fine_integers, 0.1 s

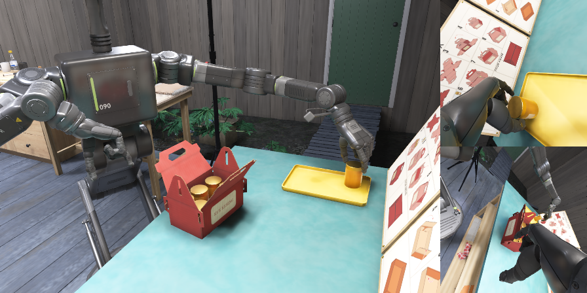R 407 -120 192, 25 5 -97, -20 98 0, 57, tips 15 -2 124, 15 96 126, 7 44 74, -10 41 66, -21 39 60. L 621 547 79, 3 19 -98, -99 17 0, 40, tips 15 -9 125, 15 -84 126, 6 -44 74, -10 -40 66, -21 -39 60. Base. Camera 1172 -270 554, -78 48 -40, 54 84 -5
40684,-12016,19162,-2877,28680,389,5705,1478,-234,12448,1491,9556,12593,651,4386,7400,-989,4060,6560,-2105,3902,5984,62063,54701,7881,-19265,22850,1860,3976,1508,-922,12454,1500,-8432,12566,639,-4363,7400,-1001,-4023,6616,-2102,-3885,5980,0,0,0

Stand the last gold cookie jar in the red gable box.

40688,-12008,19161,-2876,28675,389,5713,1494,-229,12473,1486,9551,12594,615,4386,7350,-995,4070,6540,-2146,3942,5946,62050,54726,7881,-19269,22851,1855,3384,1508,-1422,12454,1500,-8032,12566,642,-4314,7387,-1005,-3980,6587,-2083,-3920,5946,2,0,-2
